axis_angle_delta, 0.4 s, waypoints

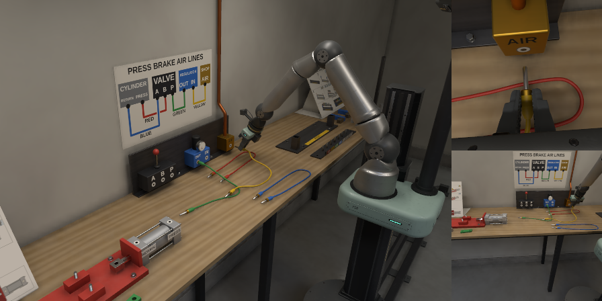R 48 -598 910, 0 -48 -87, -100 -1 0, 13. Camera 1304 294 1598, -71 -56 -42, -62 78 2

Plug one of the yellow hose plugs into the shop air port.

position: 0.0 -0.5 -0.2; rotation: -0.86 0.13 0.50 0.2; gripper: 0.0
